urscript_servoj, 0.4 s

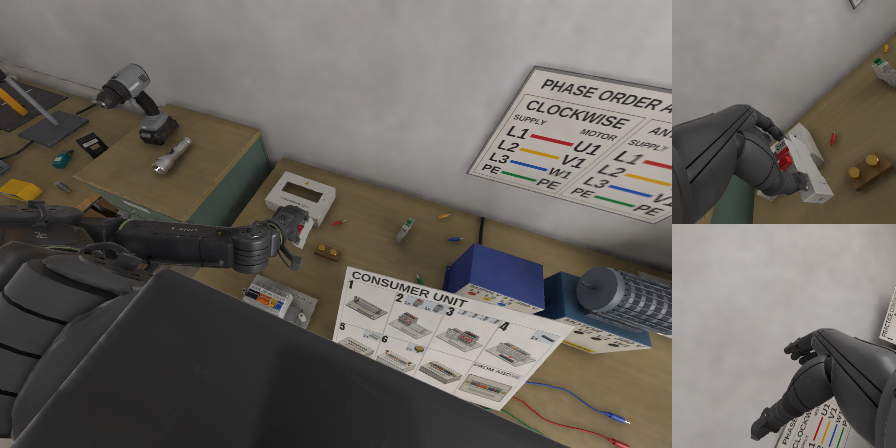R joints 4 75 47 132 57 -67 136, 447 -380 1494, 85 52 8, 53 -84 -15, 81, tips 13 -10 103, 18 89 104, 3 89 105, -11 90 102, -24 88 86. L joints 13 71 -60 139 -14 -65 86, 386 231 976, 28 1 -96, -96 1 -28, 26, tips 13 -12 104, 14 -63 105, 5 -37 53, -9 -35 47, -18 -35 43. Torso joints 861. Base. Head 22 58. Camera 120 26 1516, 49 20 -85, 38 -93 0
servoj([0.0674, 1.3066, 0.8164, 2.3066, 0.9903, -1.1627, 2.3705]) # right
rq_move(0) # right
set_thumb([0.013, -0.010, 0.103]) # right
set_index([0.018, 0.089, 0.104]) # right
set_middle([0.003, 0.089, 0.105]) # right
set_ring([-0.011, 0.090, 0.102]) # right
set_little([-0.024, 0.088, 0.086]) # right
servoj([0.2250, 1.2372, -1.0532, 2.4245, -0.2393, -1.1284, 1.4938]) # left
rq_move(172) # left
set_thumb([0.013, -0.012, 0.104]) # left
set_index([0.014, -0.063, 0.105]) # left
set_middle([0.005, -0.037, 0.053]) # left
set_ring([-0.009, -0.035, 0.047]) # left
set_little([-0.018, -0.035, 0.043]) # left
set_torso([0.861])
set_base([0.000, 0.000, 0.0000])
set_head([0.3854, 1.0105])

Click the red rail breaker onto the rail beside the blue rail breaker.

servoj([0.0622, 1.3207, 0.7955, 2.2948, 0.9785, -1.1430, 2.3817]) # right
servoj([0.2348, 1.2284, -1.0510, 2.4103, -0.2250, -1.1217, 1.4843]) # left
rq_move(221) # left
set_thumb([0.015, -0.034, 0.100]) # left
set_index([0.016, -0.042, 0.100]) # left
set_base([-0.104, -0.020, 0.0000])
set_head([0.3831, 1.0112])
